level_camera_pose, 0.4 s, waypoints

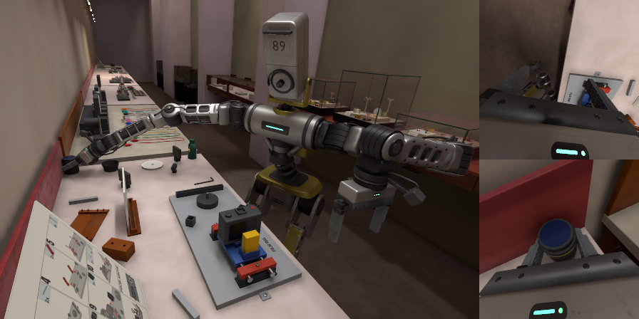R -711 493 1016, -85 50 -17, -19 0 98, 57. L 281 347 466, 0 100 0, -93 0 -36, 110. Base. Camera 1354, 3 38 92, 100 -7 0
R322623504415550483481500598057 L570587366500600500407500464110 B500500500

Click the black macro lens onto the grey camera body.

R324616504415551485482499598047 L560582369497600506407500462094
